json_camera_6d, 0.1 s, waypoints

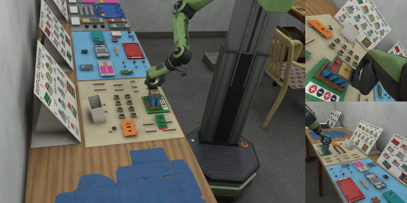R -1 -70 1524, -19 66 73, -97 -2 -23, 0, tips 17 38 106, 19 52 108, 7 44 67, -10 42 60. Base. Camera 922, 10 -80 -59
{"arm": {"position": [-0.001, -0.070, 1.524], "rotation": [0.140, 0.752, -0.644, -0.972, -0.019, -0.234], "gripper": 0.000, "thumb": [0.017, 0.038, 0.106], "index": [0.019, 0.052, 0.108], "middle": [0.007, 0.044, 0.067], "ring": [-0.010, 0.042, 0.060]}, "base": [0.000, 0.000, 0.000]}

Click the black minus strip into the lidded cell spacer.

{"arm": {"position": [-0.001, -0.070, 1.525], "rotation": [0.138, 0.761, -0.634, -0.971, -0.024, -0.240], "gripper": 0.000, "thumb": [0.017, 0.040, 0.106], "index": [0.019, 0.051, 0.108], "middle": [0.007, 0.044, 0.068], "ring": [-0.010, 0.042, 0.059]}, "base": [0.000, 0.000, 0.000]}
